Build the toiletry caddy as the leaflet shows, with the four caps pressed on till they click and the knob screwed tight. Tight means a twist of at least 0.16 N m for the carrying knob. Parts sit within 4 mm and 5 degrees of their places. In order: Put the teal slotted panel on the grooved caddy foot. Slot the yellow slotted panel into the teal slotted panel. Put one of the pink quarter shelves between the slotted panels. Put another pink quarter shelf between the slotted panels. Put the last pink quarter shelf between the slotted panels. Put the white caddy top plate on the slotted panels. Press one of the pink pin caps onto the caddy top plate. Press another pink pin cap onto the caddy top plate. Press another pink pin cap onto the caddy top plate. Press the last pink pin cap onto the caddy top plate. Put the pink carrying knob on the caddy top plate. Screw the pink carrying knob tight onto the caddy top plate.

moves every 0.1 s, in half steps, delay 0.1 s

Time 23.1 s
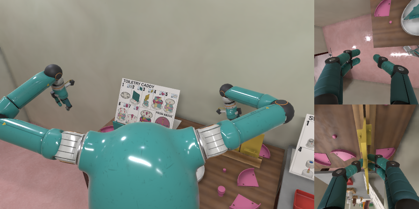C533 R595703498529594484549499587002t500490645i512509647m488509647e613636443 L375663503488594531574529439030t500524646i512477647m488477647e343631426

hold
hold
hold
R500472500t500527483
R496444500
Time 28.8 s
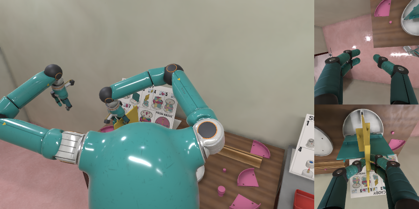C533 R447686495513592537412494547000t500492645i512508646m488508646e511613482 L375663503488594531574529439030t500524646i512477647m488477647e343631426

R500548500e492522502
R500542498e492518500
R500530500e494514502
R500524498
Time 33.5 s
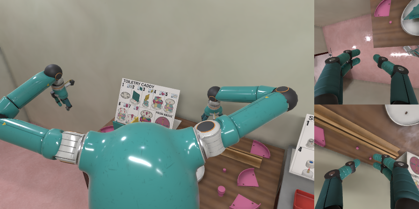C533 R568699508508595530400509500030t500476645i512523647m488523647e612620439 L375663503488594531574529439030t500524646i512477647m488477647e343631426

R626532495497486484500
R626534493497488484500
R624536493495488486500
R624536493495488488500
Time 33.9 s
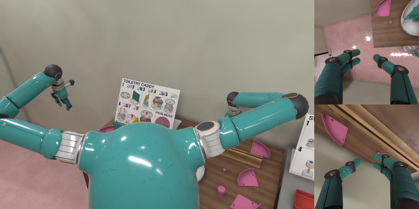C533 R595706507516594529403520489030t500476645i512523647m488523647e616621429 L375663503488594531574529439030t500524646i512477647m488477647e343631426

R624538493494488490500
R620542495490488498500
R610544497483488513500e497514524
R600544498481488523500e492520544
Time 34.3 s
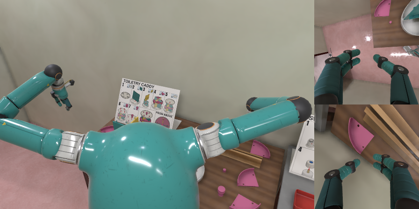C533 R622714505519595525405524480030t500476645i512523647m488523647e616622426 L375663503488594531574529439030t500524646i512477647m488477647e343631426

R590544502485488523500e492538556
R576550501487490521500
R550544502493494514500
R526532505
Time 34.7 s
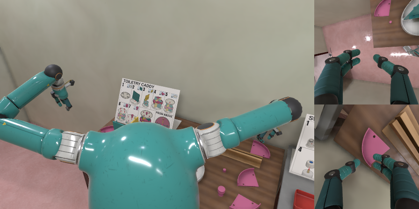C533 R641725505501599513405505470030t500476645i512523647m488523647e615630438 L375663503488594531574529439030t500524646i512477647m488477647e343632426

R510518502500500500500
hold
hold
R500500500
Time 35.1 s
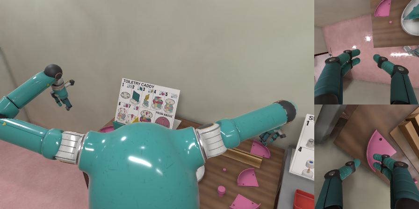C533 R645729505498599513405502469030t500476645i512523647m488523647e614635441 L375663503488594531574529439030t500524646i512477647m488477647e343631426

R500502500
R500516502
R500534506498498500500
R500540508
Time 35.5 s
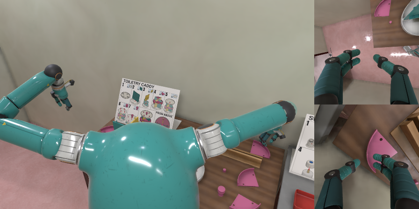C533 R645732506498599513405502469030t500476645i512523647m488523647e614636442 L375663503488594531574529439030t500524646i512477647m488477647e343631426

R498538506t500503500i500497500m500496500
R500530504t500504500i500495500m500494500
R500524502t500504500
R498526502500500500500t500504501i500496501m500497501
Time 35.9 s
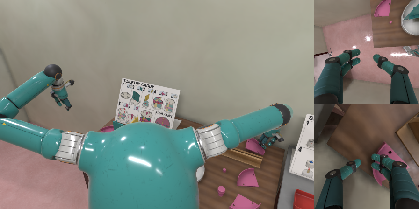C533 R645738507498599512405502469021t500479645i512517646m488517646e613641445 L374663503489594531574529439030t500524646i512477647m488477647e343631426

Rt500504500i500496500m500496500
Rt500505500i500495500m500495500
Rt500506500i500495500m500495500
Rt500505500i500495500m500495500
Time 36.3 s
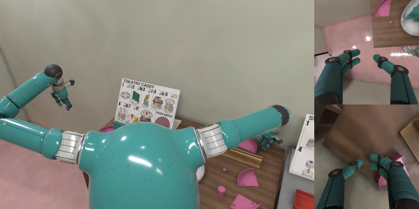C533 R645741507498599512405502469013t500484645i512514646m488513647e612644446 L375663503488594531574529439030t500524646i512477647m488477647e343631426

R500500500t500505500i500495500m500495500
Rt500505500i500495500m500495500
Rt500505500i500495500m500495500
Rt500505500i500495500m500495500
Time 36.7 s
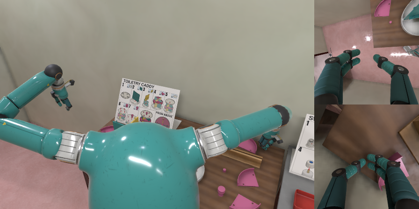C533 R645740507498599512405502469001t500490646i512508647m488508647e612643446 L375663504488594531574529439030t500524646i512477647m488477647e343631426

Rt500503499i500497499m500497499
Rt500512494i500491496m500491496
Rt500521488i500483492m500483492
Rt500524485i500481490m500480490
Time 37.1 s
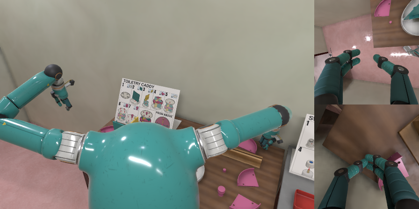C533 R644740507498599512405502469000t500496644i512504645m488503646e612643446 L375663503488594531574529439030t500524646i512477647m488477647e343631426

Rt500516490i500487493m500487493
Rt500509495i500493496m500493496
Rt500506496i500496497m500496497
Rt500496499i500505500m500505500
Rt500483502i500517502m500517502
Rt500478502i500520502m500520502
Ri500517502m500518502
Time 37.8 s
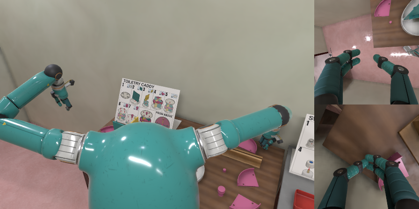C533 R644740507498599512405502469000t500493643i512507645m488506645e612643446 L375663503488594531574529439030t500524646i512477647m488477647e343631426

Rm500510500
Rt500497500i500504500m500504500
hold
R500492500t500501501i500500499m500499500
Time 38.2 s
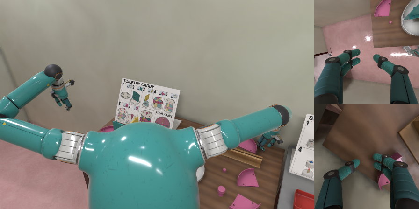C533 R644740507498599512405502469031t500475645i512523647m488524647e612643446 L375663503488594531574529439030t500524646i512477647m488477647e343631426

R500474498
R500458494502500500500
R500448488508502496500
R498454488510502496500
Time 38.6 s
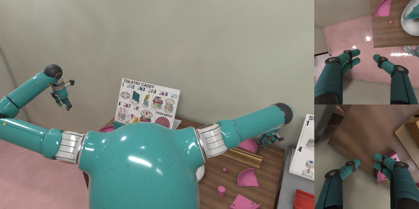C533 R644734506499599514405503469030t500476646i512523646m488523647e613640443 L375663504488594531574529439030t500524646i512477647m488477647e343631426

R498474492508500498500
R498494498504500498500
R500500500
hold
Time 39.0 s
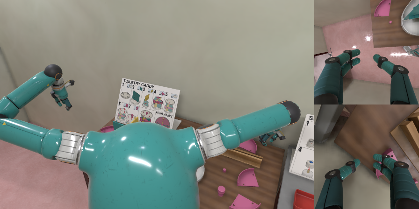C533 R644729505501598519405507470030t500476646i512523646m488523647e615633437 L375663503488594531574529439030t500524646i512477647m488477647e343631426

hold
hold
R479502515500510500500e494492512
R457504532500520500500
R442510546500528500500
